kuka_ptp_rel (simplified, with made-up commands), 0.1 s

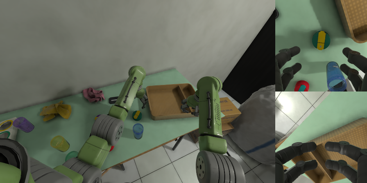R joints 5 -14 97 27 43 -123 -41, 555 -240 213, 17 -1 -99, 19 98 2, 13, tips 18 -15 131, 18 14 130, -18 15 131, -18 -15 131. L joints -12 17 60 28 49 -133 139, 595 85 173, 0 0 -100, -21 -98 0, 79, tips 18 48 147, 18 -48 147, -18 -48 147, -18 48 147. Torso joints 740. Base. Camera 114 10 807, 68 10 -73, 14 -99 0

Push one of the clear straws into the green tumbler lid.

R: PTP_REL {A1 -0.01, A2 0.14, A3 -0.10, A4 -0.07, A5 -0.01, A6 0.01, A7 0.00}
R: GRIP(13.2)
L: PTP_REL {A1 0.02, A2 0.14, A3 -1.37, A4 0.21, A5 -1.08, A6 1.59, A7 -0.08}
L: GRIP(79.7)
